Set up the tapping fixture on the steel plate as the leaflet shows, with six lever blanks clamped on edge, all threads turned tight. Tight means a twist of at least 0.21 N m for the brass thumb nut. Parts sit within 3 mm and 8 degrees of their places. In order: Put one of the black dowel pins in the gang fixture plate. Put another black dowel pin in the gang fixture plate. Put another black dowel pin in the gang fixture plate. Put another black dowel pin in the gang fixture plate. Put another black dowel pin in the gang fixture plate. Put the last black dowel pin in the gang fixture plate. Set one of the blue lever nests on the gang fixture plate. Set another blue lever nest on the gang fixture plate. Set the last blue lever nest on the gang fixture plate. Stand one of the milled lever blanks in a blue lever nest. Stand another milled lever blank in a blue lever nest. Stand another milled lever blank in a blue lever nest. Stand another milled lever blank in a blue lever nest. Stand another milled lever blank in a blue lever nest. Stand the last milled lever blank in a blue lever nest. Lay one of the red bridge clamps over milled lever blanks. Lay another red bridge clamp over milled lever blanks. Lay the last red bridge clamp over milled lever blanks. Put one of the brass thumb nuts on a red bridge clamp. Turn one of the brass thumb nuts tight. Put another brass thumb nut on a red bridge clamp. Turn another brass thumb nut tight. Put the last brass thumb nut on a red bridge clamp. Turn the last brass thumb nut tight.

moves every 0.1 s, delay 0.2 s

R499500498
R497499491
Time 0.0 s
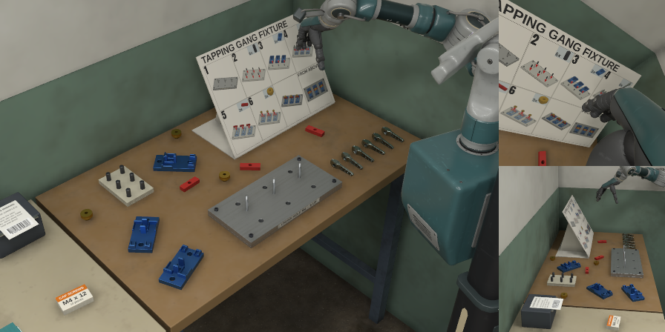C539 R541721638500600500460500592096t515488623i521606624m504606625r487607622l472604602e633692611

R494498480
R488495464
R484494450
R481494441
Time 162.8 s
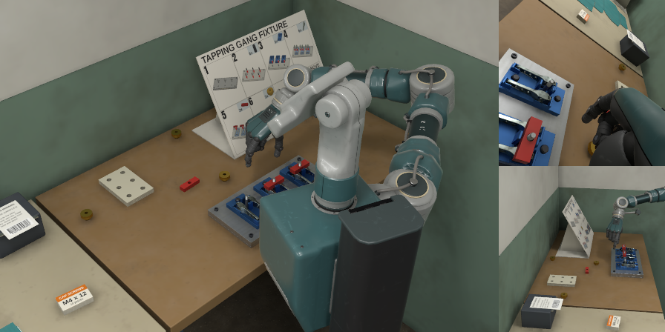C539 R510766587496600499415496448047t515504624i515589626m506544574r490540566l478539559e604704568

B521490559
R499501500 B524488568
B525488571
B525488568
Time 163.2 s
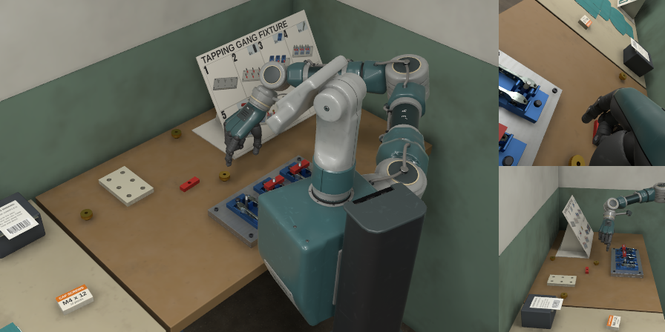C539 R494766589496600498422496438047t515504624i515589626m506544574r490540566l478539559e592705580

B522490561
B517492548
B510495531
hold
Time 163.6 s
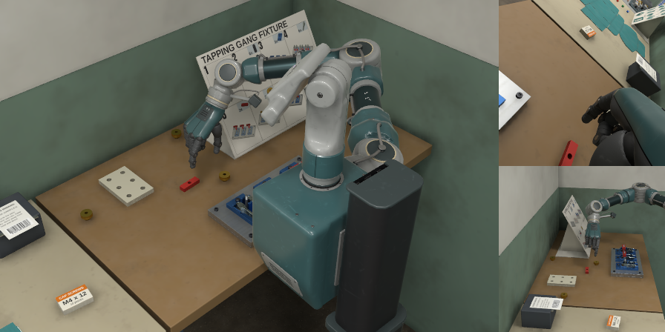C539 R471767589497600498435496424047t515504624i515589626m506544574r490540566l478539559e568704598

hold
hold
hold
hold
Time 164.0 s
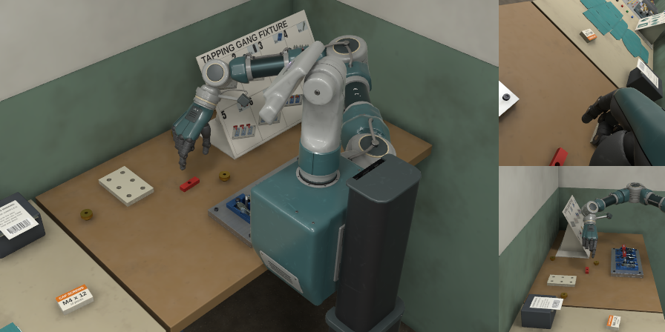C539 R467766588497600498438496422047t515504624i515589626m506544574r490540566l478539559e561704602

hold
hold
hold
R494509503501503499500
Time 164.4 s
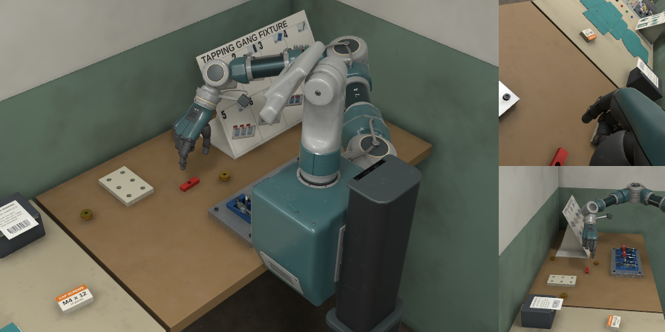C539 R467767588497600498438496422047t515504624i515589626m506544574r490540566l478539559e561704602

R489519507501506498500
R488530507501506498500
R491533504501505499500e487514501
R496530502501503499500e492511500
R498522500
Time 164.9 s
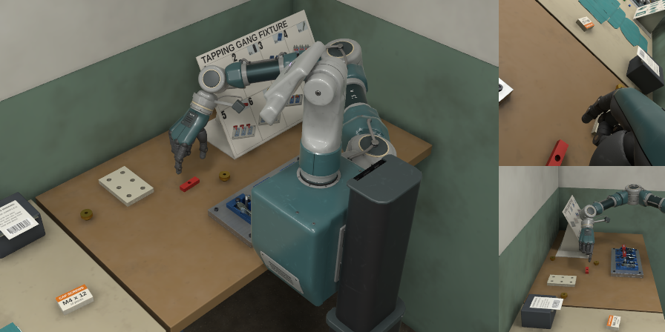C539 R464773590499600499433498426047t515504624i515589626m506544574r490540566l478539559e557707602

R500512499
hold
hold
hold
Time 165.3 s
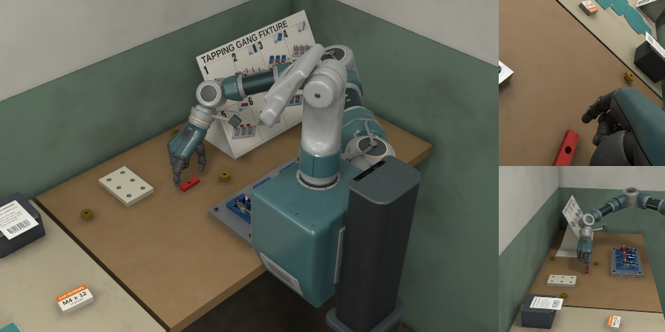C539 R462783591500600499431499427047t515504624i515589626m506544574r490540566l478539559e555711602

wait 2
R499506499
R499513499t500503500i500498500
R499516499t500509500i500493500
R500513499t500512500i500489500
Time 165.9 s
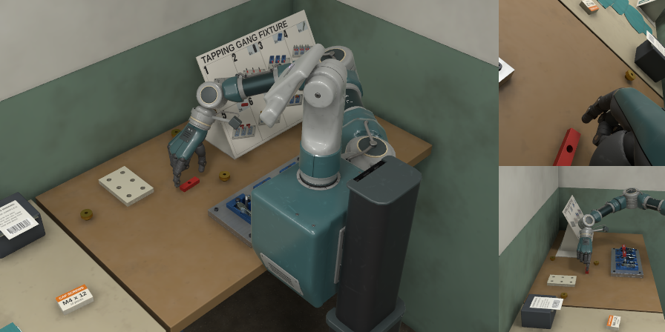C539 R462785591499600499431499427047t515504624i515589626m506544574r490540566l478539559e555711602

R500507499t500511500i500489500
R500502498t501502500i501498500
Rt501507499i501493499m500500498r500500498l501500499
Rt501514498i501487498m500500497r500500497l501500497
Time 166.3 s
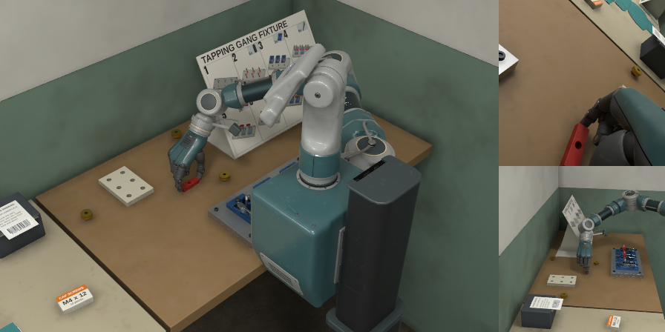C539 R462789591499600499431499427034t515513624i515581626m506544574r490540566l478539559e554715602

R500500499t501516498i501485498m500500497
Rt501519498i502482498m500500497r500500497l501500497
Rm500500497r500500497l501501498
Rm500500497l501501498
R500498498t501518497i501482497m500500497r500500497l500500498
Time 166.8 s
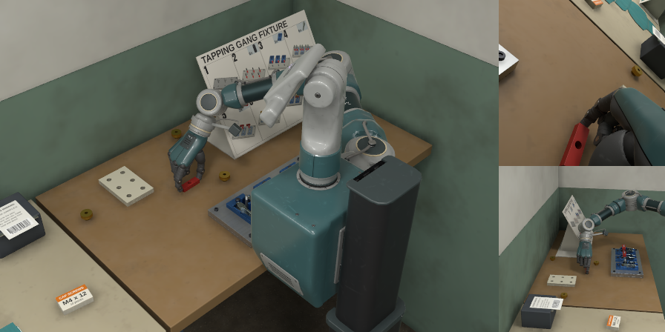C539 R462789591500600499431499427032t515514624i515580625m506544571r490540563l479539556e554715602

R502489497
R506478494m500500497r500501497l500500498e511488500
R519471484500501501500e523481500
R532472473m500500497l500501498e536480499
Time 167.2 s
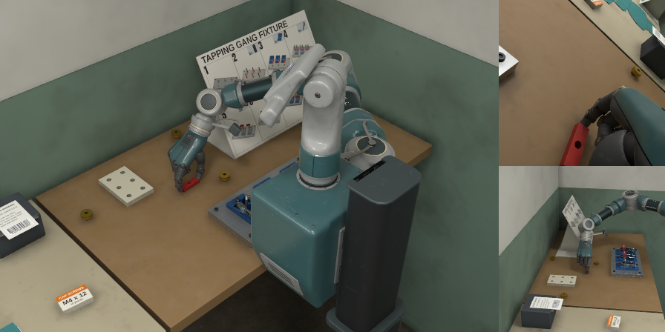C539 R462788591500600499431499427032t515515624i515580625m506544567r491540559l479539554e554714602

R542476466500502500500m500501498r499501498e544483497
R544479463500503500500e546485494
R545482462e547490492
R545483462499502499500r500502499l500501500e547494490
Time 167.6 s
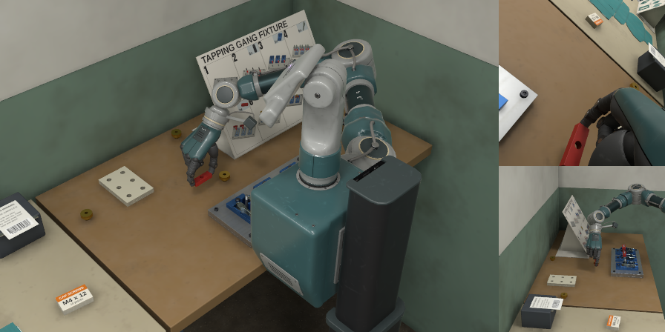C539 R474777582499600500430499428032t515515624i515580625m506544564r490541557l479540552e567706602

R543484465499502499500e544497488
R537487468e538500488
R527495476500501500500
R516502485
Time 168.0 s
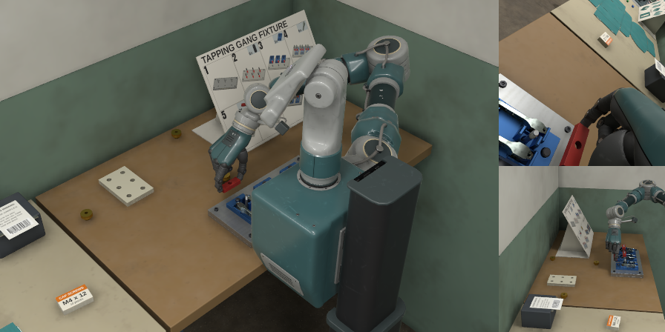C539 R492770568499600500427499431033t515515624i515580625m506545563r490543556l478541551e586702598

R507504493
R502502497499500499500
hold
hold
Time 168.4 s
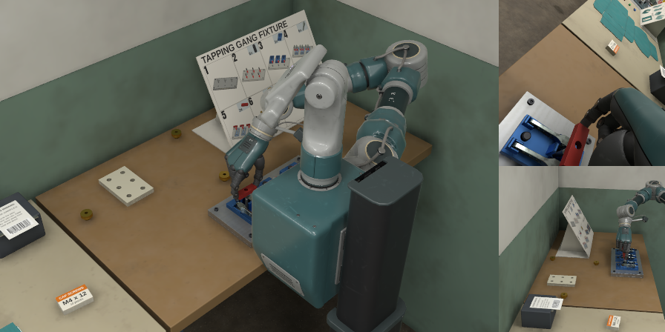C539 R500770561499600500427499432033t515515624i515580625m506545563r490543556l478541551e594704595

R501500500501500502500
R501502501501499503500
R501502501501499503500
R500502500
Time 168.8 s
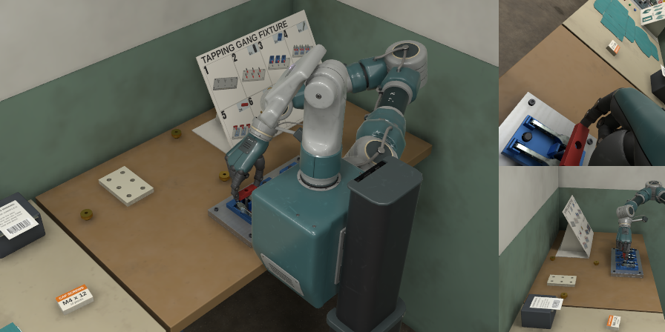C539 R500770561498600499427498432033t515515624i515580625m506545563r490543556l478541551e595704595

R500505499
R500508498
R500509498
R499509499
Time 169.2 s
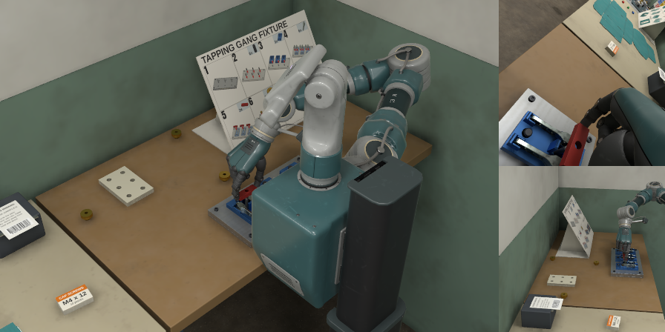C539 R500771562496600500427497431033t515515624i515580625m506545563r490543556l478541551e596706595

R500509499
R500509499
hold
hold
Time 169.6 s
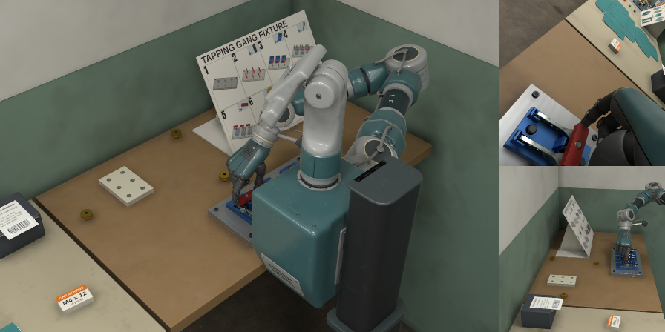C539 R500775562496600500427497431033t515515624i515580625m506545563r490543556l478541551e595707595

hold
hold
R500501498t500509499i501491499
Rt500499500i500499500
Ri500501500
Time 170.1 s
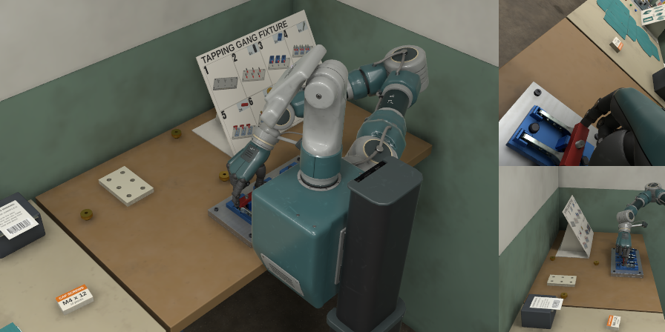C539 R500777562496600500427497431033t515515624i515580625m506545563r490543556l478541551e595707596

R500500499t500499500i500501500
R500499499t500499500i500502500
R500497499t500498500i500503500
R500492498t500492500i500508500m500499504r500498504l500499501
R500487498t500493500i500505500m500499507r500499503l501498505
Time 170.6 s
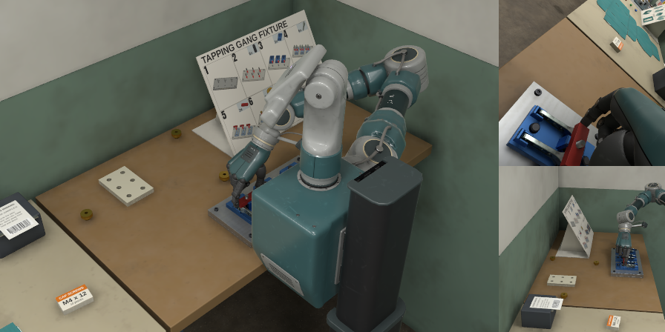C539 R500777562496600500427497431036t515512624i515583625m506545563r490543556l478541551e595707596

R500481498m500498507r500498507l500499504e503492497
R500477498m500500506r500500504l500499503e505492497
R499479499m500500504r500500504l500500502
R500485499m500501503r500500502
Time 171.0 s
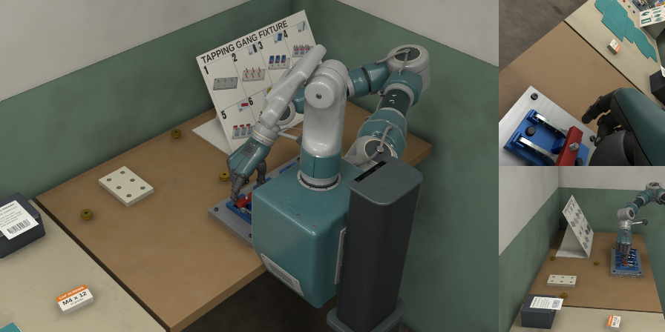C539 R500772562496600500427497431045t515506624i515588625m506543569r490542560l478540555e596706595

R500493499r500500502l501500502
hold
Rr500500502l500500502
Rr500499501
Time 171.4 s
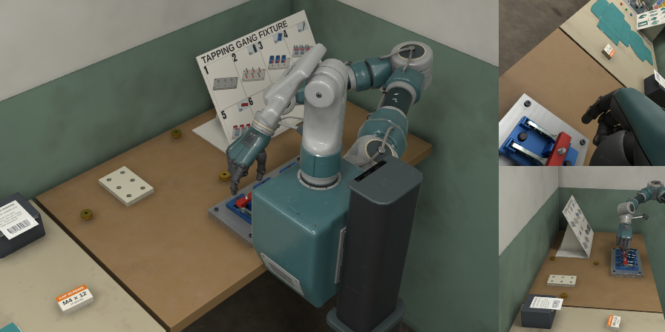C539 R500766562496600500427497431046t515505624i515588625m506544574r490541564l478540557e597704594

hold
Rt500499500i501503500m500500504
Rt500493501i504509501m499505523
Rt500487500i506511500m499528544
Rt500486498i506510499m500551544r500500501
Rt500490498i505509498m501555526l501499501
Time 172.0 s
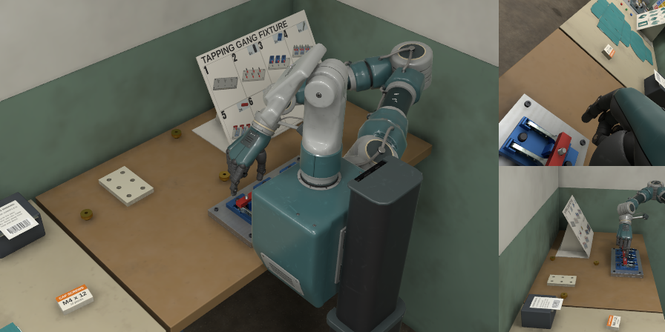C539 R500766562496600500427497431050t515503625i516592626m506544581r490540565l478540559e597704594

Rm501537508
Rm501517500
Ri501501500
R498499498t500503501i501493502m500498500
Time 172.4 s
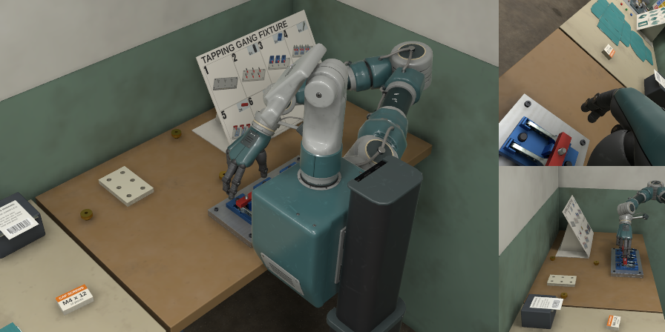C539 R500766562496600500427497431096t515488623i523605624m506601626r490540566l479539560e597704594

R488501498500501500500t500508501i500487501m500491500
R476502499500502500500t500511501i500486501m500488500
R461505499500503499500t500512501i500490500m500489500
R450506499500504500500t500512500i500490500m500488500e446485512
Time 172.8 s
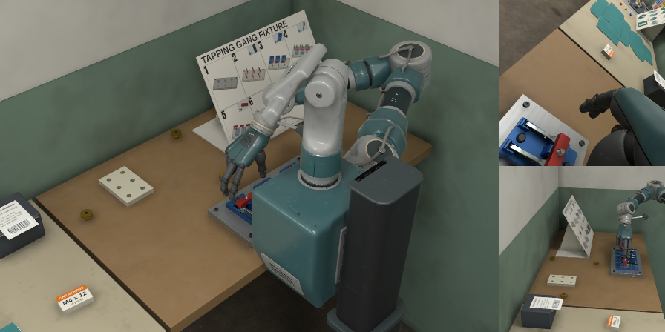C539 R499766562496600500427497432094t515491624i524599626m506602626r490540566l479539560e595703595

R443506498500504500500t500512500i500489500m500488500
R442506498499505501500t500511500i500490500m500488500
R442507498499505501500t500511500i500495500m500489500
R442507499500505501500t500509500i500495500m500495500e443499499
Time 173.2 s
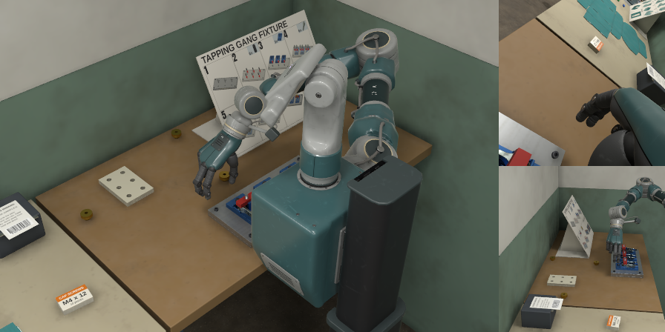C539 R480768562497600500424497435064t515506625i524584626m506586625r490540566l479539560e574698600

R442506499500505501500t500503500m500496500e445501496
R442506498500505501500t500502500e446505493
R442507499499505501500t501503499i500497499m500496499r500500499l500500499e449509491
R442507499500504501500t500501500i500499500m500499500l500501500
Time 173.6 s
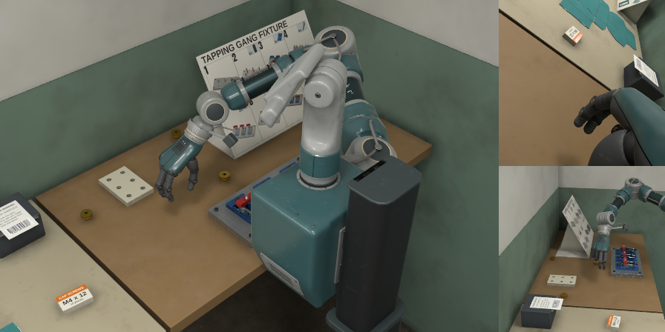C539 R456771561496600499420497440045t515517625i524577626m506577625r490540566l479539560e550697600

R442507500500505500500
R442507499500505500500
R442507499500505501500e453519479
R442507499500505501500e454521475
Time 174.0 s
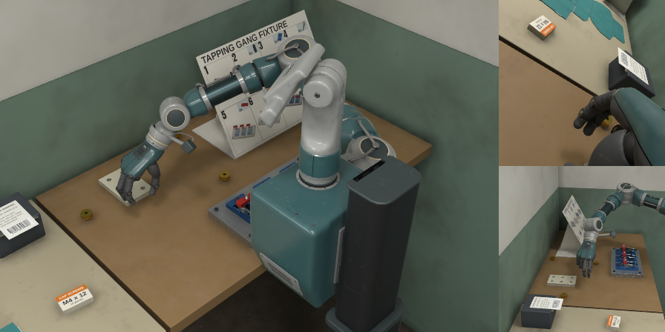C539 R433775561496600498416496446042t515518624i524575626m506575625r490540566l479539560e529702595

R446507500500504501500e456521472
R454508500500504501500
R468510500
R482511500
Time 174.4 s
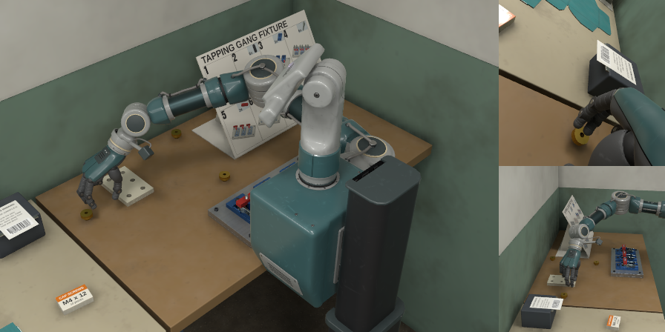C539 R409778560496600497413495451042t515518625i524575626m506575625r490540566l479540560e510710585

R493507501
hold
R501500500
R501500499500501500500
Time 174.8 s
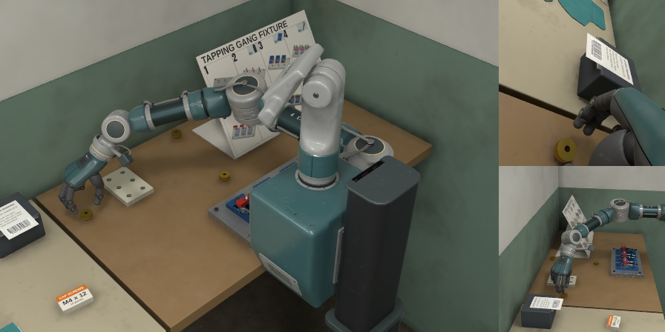C539 R400782561496600497412495453042t515518625i524575626m506575625r490540566l479540560e502716579

hold
hold
hold
hold
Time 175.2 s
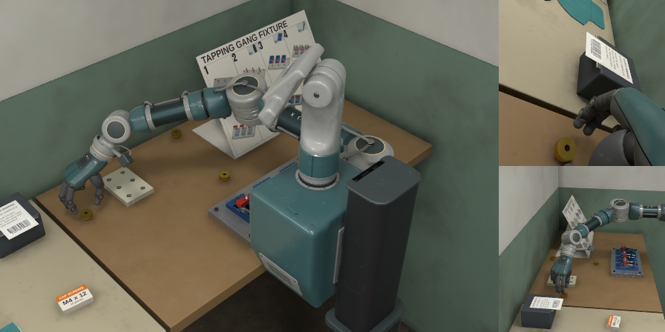C539 R400782561495600498412495454042t515518625i524575626m506575625r490540566l479540560e502715579

R501499499
R502499499
hold
R501500499
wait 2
R500506498
R500513497t500503500i500496500m500497500
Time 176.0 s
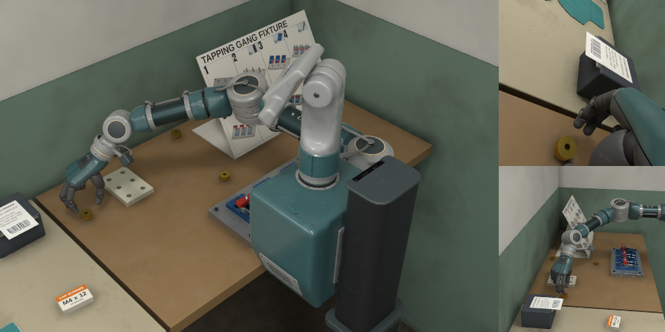C539 R400782561495600498411495454042t515518625i524575626m506575625r490540566l479540560e503715579

R500517497t500509500i500490500m500491500
R500514498t500503500i500498500m500498500
R500508499t501507499i500496499m500497499l500500499
Rt500502500i500496500m500497500l500499500
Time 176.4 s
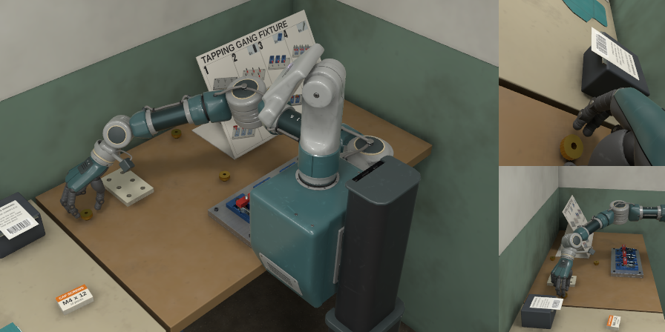C539 R400786560496600497412495454035t515521625i524571626m506572626r490540566l479540560e502718578

Rt500504500i500494500m500495500r500500501
Rt500503500m500496500
Ri500498499m500499499
Rt501507498i499496499m500498499r500500498l500501498
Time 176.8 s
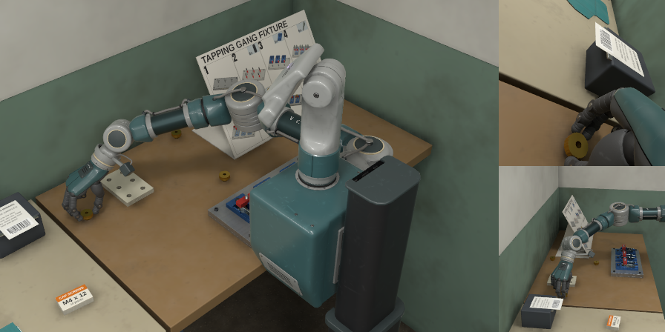C539 R400788560495600497412495454026t515526624i524566626m506567625r490540566l479539560e502720578

Rt501512497i499494498m500496498r500500497l501500497
Rl501501497
R501498498500499500500t501512497i499492498m500494498r500500497l501501497
R505491497501495500500t501513497r500500497
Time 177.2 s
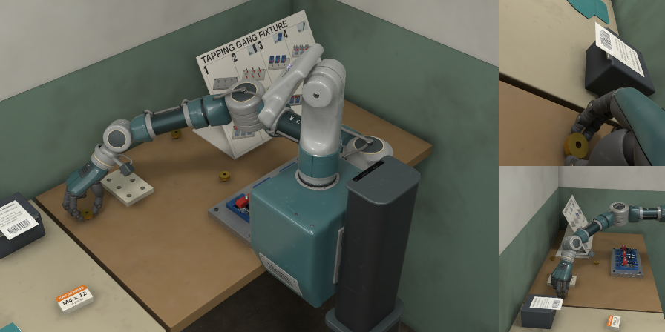C539 R400788560495600497412495454023t515527624i524566626m506566625r490540565l479539558e502720578

R511484494501489500500l500500498
R522485489501477500500r500500497l500500498e507500507
R533493484500465500500i499492498l500500498e508508507
R539499481500458500500t501515496m500494498r500500497l500501498e506514505
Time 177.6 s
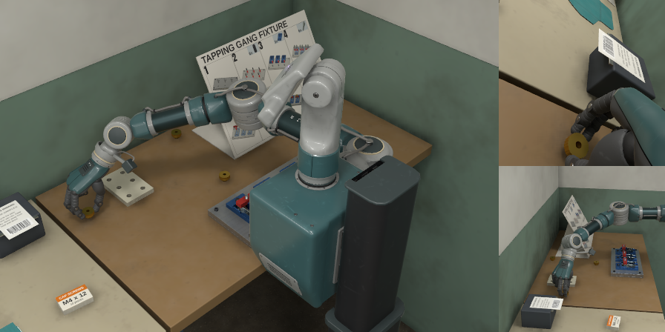C539 R402785560496600498415495447022t515528624i524565625m506565624r490540561l479540555e503719579

R540502480500456500500i499491497l500501498e500514500
R537502481500459499500r499501498e496510496
R533502483500464499500t502514496i498492498l500501498e494506495
R525503487500473499500
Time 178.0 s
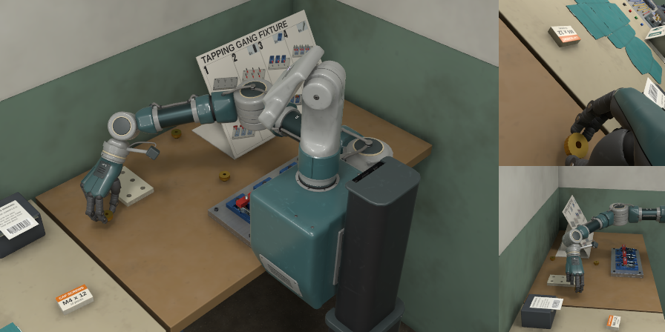C539 R416784553497600496454495411022t515528624i524565625m506565625r491540558l479541552e506722582

R517502491500481499500r500501499
R509501494500490499500
hold
Rm500495499r500502499
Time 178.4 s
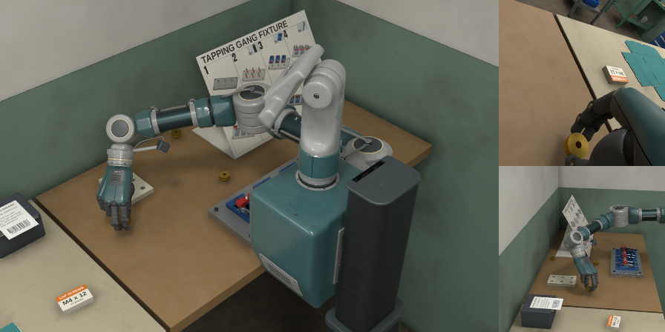C539 R427784548499600495492495400022t515528624i524565626m506565625r490541557l478542551e505724581

hold
R501499499t501513497
R501497499
R500493499t501512497i499492498e498494498
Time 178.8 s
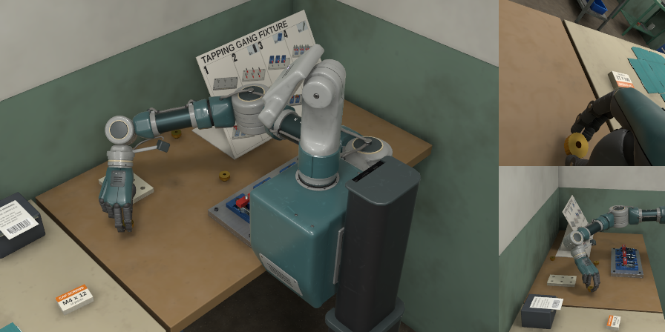C539 R427784548500600495495495400022t515528624i524565626m506565625r490543556l478542551e505724581

R500488499t501512497i499493498e498488498
R500483499t501511497m500496498e498484498
R501480499e499481499
R500475499t501510497i499494498e499476499
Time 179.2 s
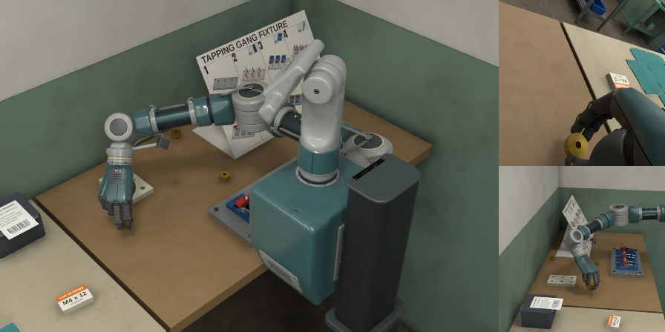C539 R427782548500600495495495400022t515528624i524565626m506565625r490543556l478542550e505721581

R500472499t501511497e499474499
R500471498t502513497i499493498e499475499
R501472498t502514496i499492498m499495498e499476499
R501476499t502516496i499491498m499494498e499478499
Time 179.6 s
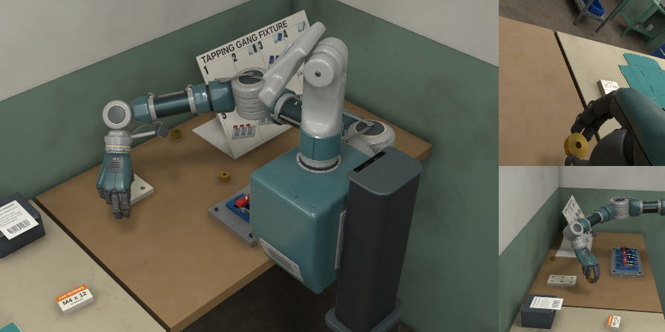C539 R427772548500600495495495400023t515527624i524565625m507565625r490543556l478542550e505712581

R501477499e499479499
R500477499e498478498
R500476499i498491497e498477498
R500476499e498477498
